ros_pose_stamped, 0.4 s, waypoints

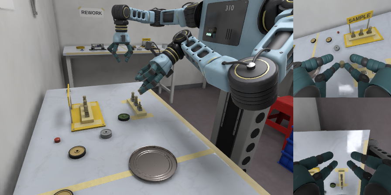R 412 -349 154, 0 0 -100, -100 3 0, 34, tips 19 -25 110, 19 25 110, -19 20 131, -19 -19 131. L 449 25 139, 78 8 -62, -11 -96 -25, 34, tips 19 25 110, 19 -25 109, -19 -13 132, -19 13 132. Base. Camera 647 564 343, -36 -85 -40, -93 37 4
right_pose: {position: {x: 0.4117, y: -0.3492, z: 0.1542}, orientation: {x: -0.697, y: 0.717, z: 0.000, w: 0.001}}
right_gripper: {position: 0.0336}
right_thumb: {thumb_x: 0.0186, thumb_y: -0.0250, thumb_z: 0.1100}
right_index: {index_x: 0.0186, index_y: 0.0248, index_z: 0.1095}
right_middle: {middle_x: -0.0186, middle_y: 0.0198, middle_z: 0.1308}
right_ring: {ring_x: -0.0186, ring_y: -0.0193, ring_z: 0.1308}
left_pose: {position: {x: 0.4490, y: 0.0251, z: 0.1388}, orientation: {x: -0.895, y: 0.103, z: -0.425, w: 0.091}}
left_gripper: {position: 0.0337}
left_thumb: {thumb_x: 0.0186, thumb_y: 0.0250, thumb_z: 0.1096}
left_index: {index_x: 0.0186, index_y: -0.0249, index_z: 0.1092}
left_middle: {middle_x: -0.0186, middle_y: -0.0129, middle_z: 0.1319}
left_ring: {ring_x: -0.0186, ring_y: 0.0126, ring_z: 0.1318}
base: {forward: 0.0000, left: 0.0000, turn_left: 0.000}

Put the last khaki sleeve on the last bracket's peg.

right_pose: {position: {x: 0.4118, y: -0.3487, z: 0.1545}, orientation: {x: -0.700, y: 0.714, z: 0.000, w: 0.002}}
right_gripper: {position: 0.0335}
right_thumb: {thumb_x: 0.0186, thumb_y: -0.0246, thumb_z: 0.1100}
right_index: {index_x: 0.0186, index_y: 0.0251, index_z: 0.1098}
right_middle: {middle_x: -0.0186, middle_y: 0.0210, middle_z: 0.1309}
right_ring: {ring_x: -0.0186, ring_y: -0.0197, ring_z: 0.1309}
left_pose: {position: {x: 0.4113, y: -0.0309, z: 0.1128}, orientation: {x: -0.798, y: 0.009, z: -0.603, w: 0.010}}
left_gripper: {position: 0.0339}
left_thumb: {thumb_x: 0.0186, thumb_y: 0.0251, thumb_z: 0.1096}
left_index: {index_x: 0.0186, index_y: -0.0251, index_z: 0.1093}
left_middle: {middle_x: -0.0186, middle_y: -0.0071, middle_z: 0.1298}
left_ring: {ring_x: -0.0186, ring_y: 0.0068, ring_z: 0.1299}
base: {forward: -0.0005, left: -0.0007, turn_left: 0.000}
